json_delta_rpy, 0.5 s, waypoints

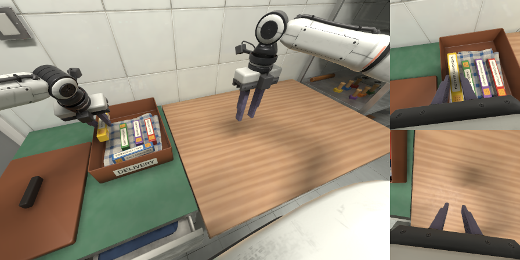R 439 -370 181, 0 0 -100, -5 -100 0, 41. L 688 116 120, 47 -3 -88, -5 -100 0, 31. Base. Head -25 44. Camera 144 -35 503, 65 -30 -69, -42 -91 0

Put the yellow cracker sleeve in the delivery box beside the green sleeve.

{"right": {"position": {"x": 0.0, "y": 0.0, "z": 0.1}}, "left": {"position": {"x": -1.3, "y": 0.1, "z": -71.6}, "rotation": {"roll": 0.2, "pitch": 0.0, "yaw": -0.2}, "grip": 0.22}}
